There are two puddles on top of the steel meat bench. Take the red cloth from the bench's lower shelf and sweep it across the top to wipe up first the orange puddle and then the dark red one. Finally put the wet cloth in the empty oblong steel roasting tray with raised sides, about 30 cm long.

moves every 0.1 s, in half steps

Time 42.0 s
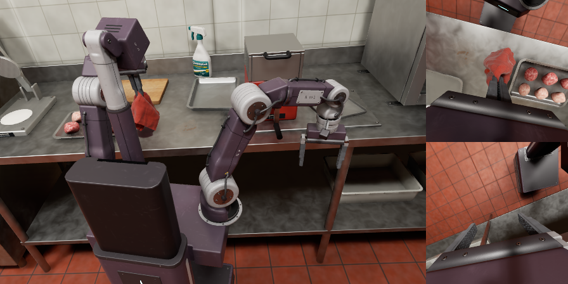C537 R579672440500600500402500518110e518598422 L419632511503599513400503500003e404594447

hold
hold
hold
hold
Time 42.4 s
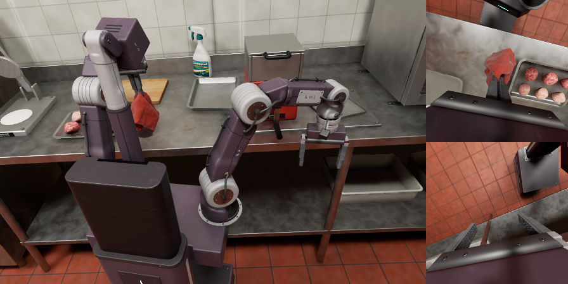C537 R579672440500600500402500518110e518598422 L419632511503599513400503500003e404594447

hold
hold
hold
hold
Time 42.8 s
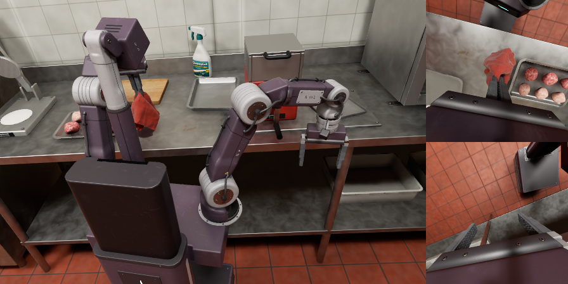C537 R579672440500600500402500518110e518598422 L419632511503599513400503500003e404594447

hold
hold
hold
hold
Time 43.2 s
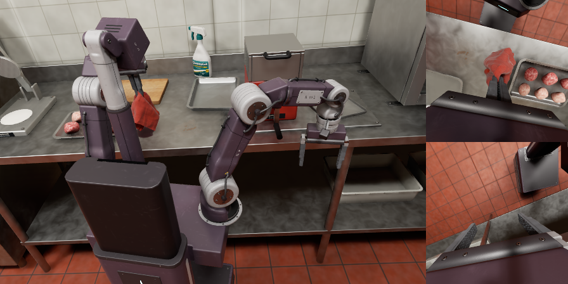C537 R579672440500600500402500518110e518598422 L419632511503599513400503500003e404594447

hold
hold
hold
hold
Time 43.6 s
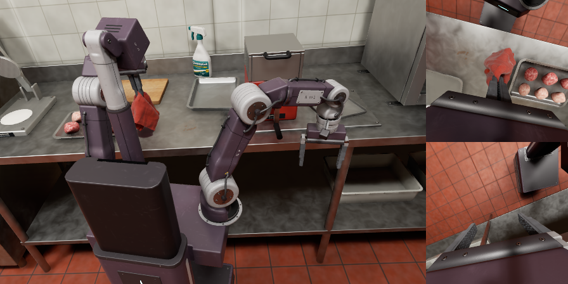C537 R579672440500600500402500518110e518598422 L419632511503599513400503500003e404594447

hold
hold
hold
L512500500
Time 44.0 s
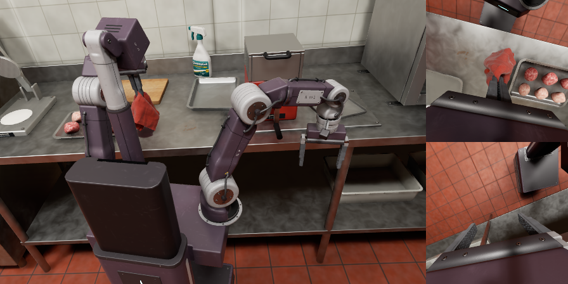C537 R579672440500600500402500518110e518598422 L419632511503599513400503500003e404594447

L531500501
L557500501499500497500
L580500502
L599504503499500494500
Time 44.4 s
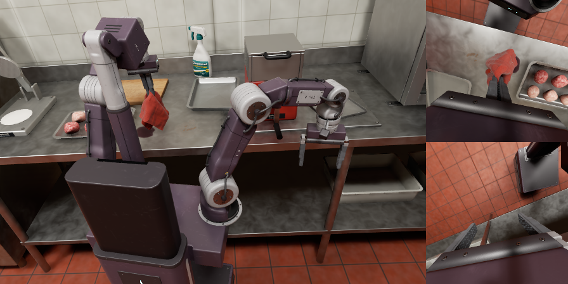C537 R579672440500600500402500518110e518598422 L433632511504599513400504500003e408596451

L606510502499500494500
L601524499499500494500
L592542498499500494500
L574562496
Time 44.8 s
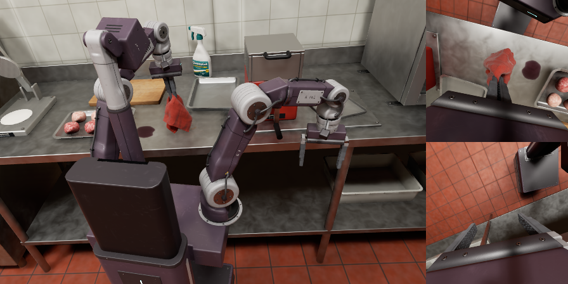C537 R579672440500600500402500518110e518598422 L453639511506599512400506500003e416599456

L554578497498500496500
L534590499
L522596500
L516594498
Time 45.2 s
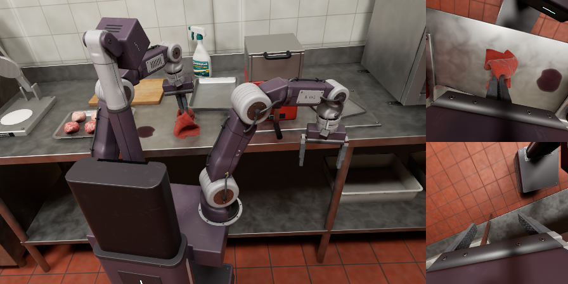C537 R579672440500600500402500518110e518598422 L461658511507599511400507500003e418598454

L511584498
L506568499
L503552499
L500532500
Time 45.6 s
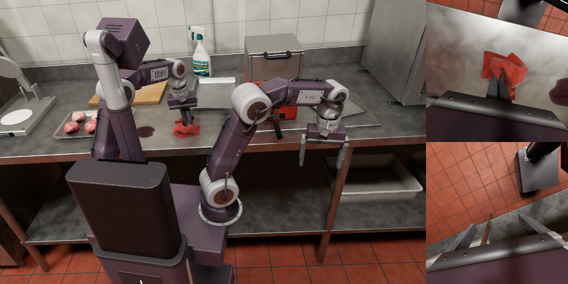C537 R579672440500600500402500518110e518598422 L463672511507599511400507500003e418599454

L498518499
L497508501
hold
hold
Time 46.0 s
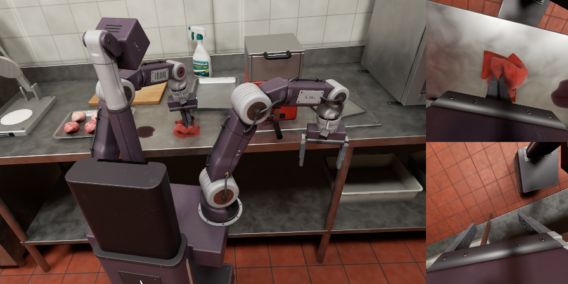C537 R579672440500600500402500518110e518598422 L463673511508599511400508500003e418599454

hold
hold
hold
hold
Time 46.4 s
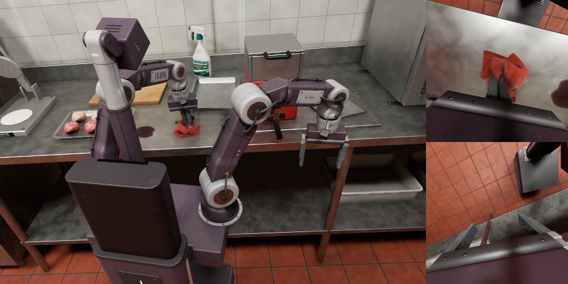C537 R579672440500600500402500518110e518598422 L463673511508599511400508500003e418599454

L499504494
L498504492
L494504487498500499500
L485504486
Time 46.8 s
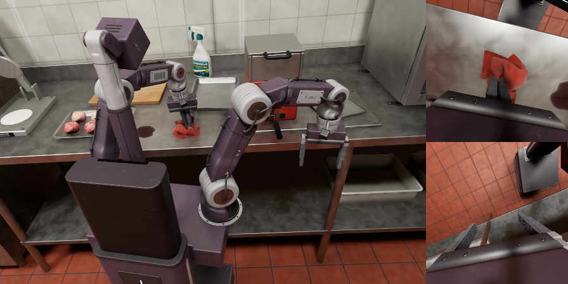C537 R579672440500600500402500518110e518598422 L462673509508599511400508500003e418598453

L476504496
L471502512
L480502530
L501504539
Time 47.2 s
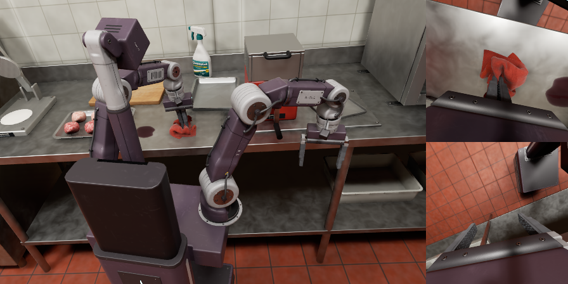C537 R579672440500600500402500518110e518598422 L459673513509599511400509500003e416598453

L524504533
L538502518
L544502495
L538502475
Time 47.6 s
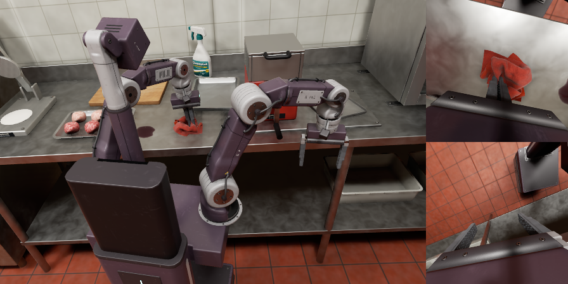C537 R579672440500600500402500518110e518598422 L466673515508599510400508500003e421601458

L520502455
L496502447
L471502453
L454502468
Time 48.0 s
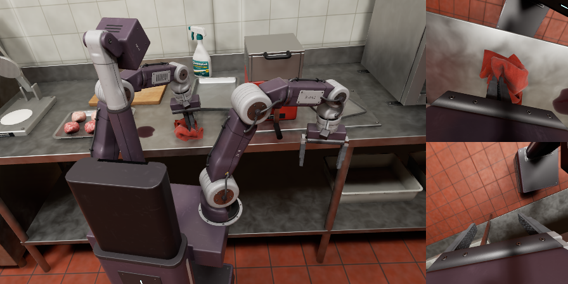C537 R579672440500600500402500518110e518598422 L465673505508599511400509500003e418598451

L446502495
L446502520
L463502542
L484502554
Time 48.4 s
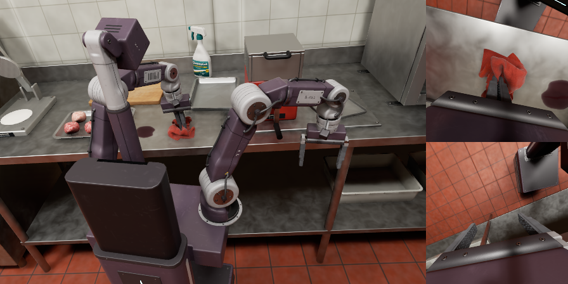C537 R579672440500600500402500518110e518598422 L456673510509599510400509500003e414597451

L510502554
L533502545
L548502522
L553502499
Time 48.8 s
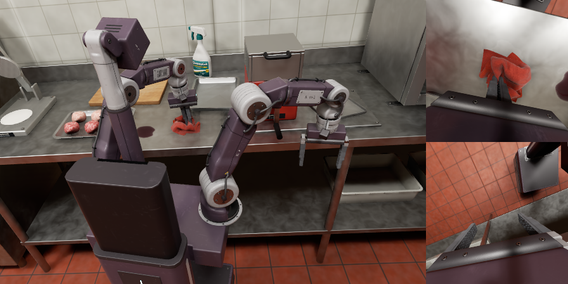C537 R579672440500600500402500518110e518598422 L464673517508599510400508500003e420601459

L546502473
L532502454
L507502452
L484502463
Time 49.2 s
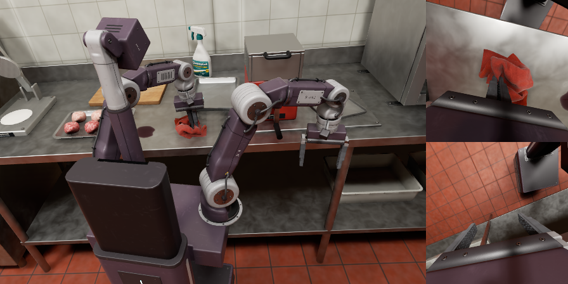C537 R579672440500600500402500518110e518598422 L469673510508599511400508500003e422600455

L466502487
L455502511
L449502526
L446502532
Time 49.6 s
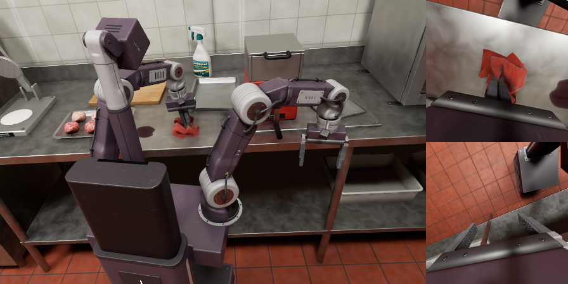C537 R579672440500600500402500518110e518598422 L460673512509599511400509500003e417598453

L444502523
L442500508
L445494493
L452482483
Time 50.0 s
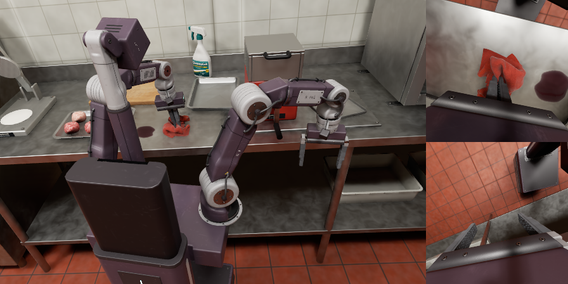C537 R579672440500600500402500518110e518598422 L449672513509599511400509500003e412597452

L468450484
L485420490501500503500
L492398497
L496390499501500503500
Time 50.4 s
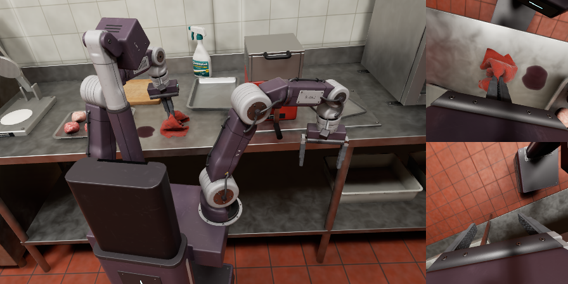C537 R579672440500600500402500518110e518598422 L446655511508599511400508500003e410595448

L494390501
L487396501501500503500
L458420501501500503500
L427446502502500504500
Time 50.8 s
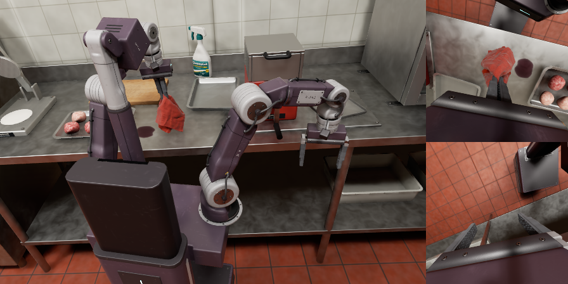C537 R579672440500600500402500518110e518598422 L441636511506599512400506500003e411596452

L402468503502500504500
L394480502501500506500
L411488501
L437492502
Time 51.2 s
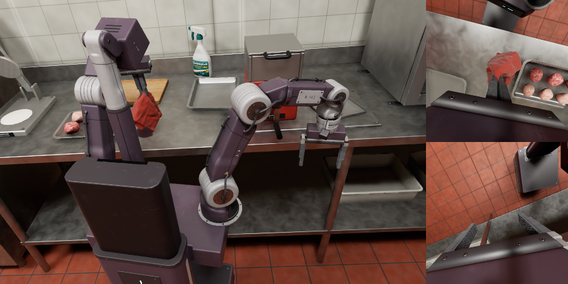C537 R579672440500600500402500518110e518598422 L422633512504599513400504500003e405595449

L467496500501498503500
hold
hold
hold
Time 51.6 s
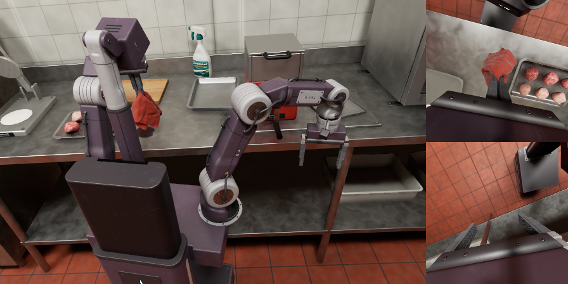C537 R579672440500600500402500518110e518598422 L419632512503599513400503500003e404595448

hold
hold
hold
hold
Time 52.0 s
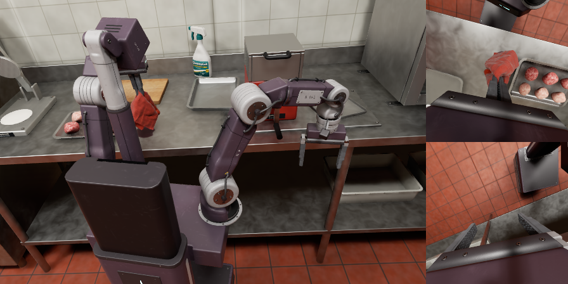C537 R579672440500600500402500518110e518598422 L419632512503599513400503500003e404595448

hold
hold
hold
hold
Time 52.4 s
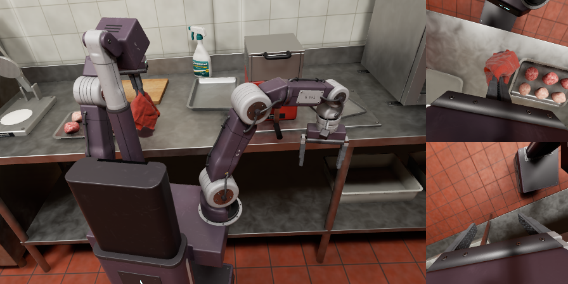C537 R579672440500600500402500518110e518598422 L419632512503599513400503500003e404595448

hold
hold
hold
hold
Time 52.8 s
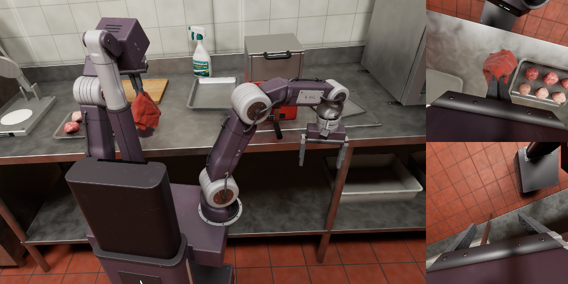C537 R579672440500600500402500518110e518598422 L419632512503599513400503500003e404595448

hold
hold
hold
hold
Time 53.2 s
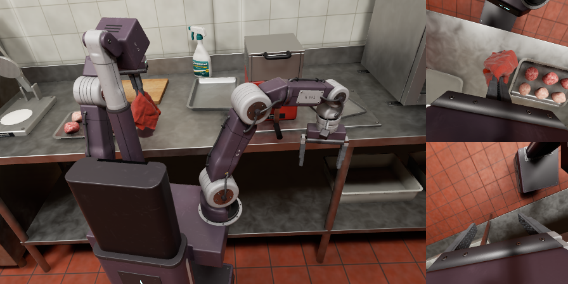C537 R579672440500600500402500518110e518598422 L419632512503599513400503500003e404595448

hold
hold
hold
hold
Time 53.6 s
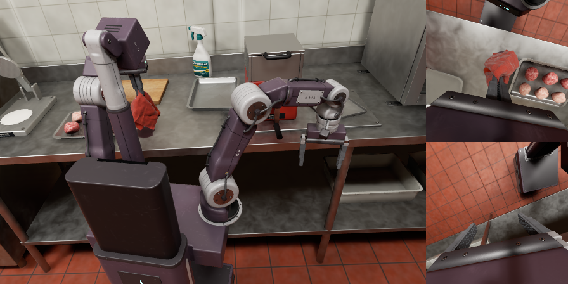C537 R579672440500600500402500518110e518598422 L419632512503599513400503500003e404595448

L496510499
L495524497
L494542494
L493560493
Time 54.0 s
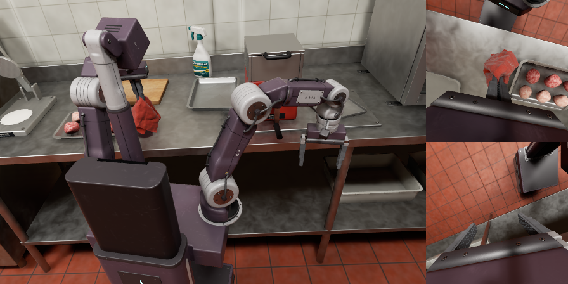C537 R579672440500600500402500518110e518598422 L419639511503599513400503500003e404594445

L493576493
L494586494
L496588495
L496586495
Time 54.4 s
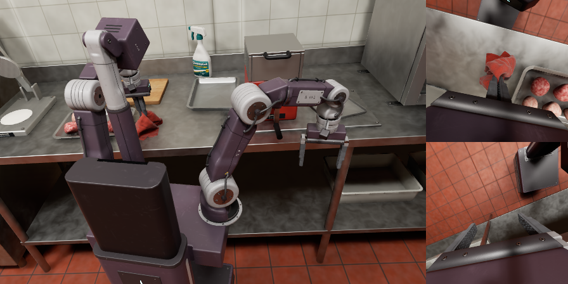C537 R579672440500600500402500518110e518598422 L418657510503599513400503500003e402593440

L496578495
L496568495
L497554498
L498540499
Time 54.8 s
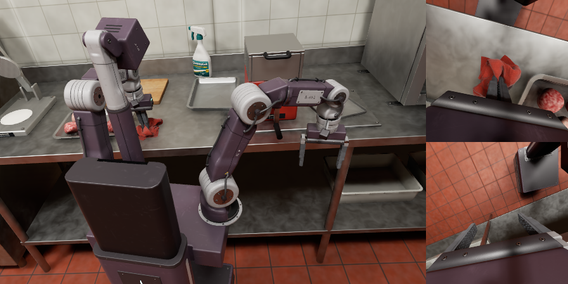C537 R579672440500600500402500518110e518598422 L417671510503599513400503500003e402593439

L498524499
L498514499
hold
hold
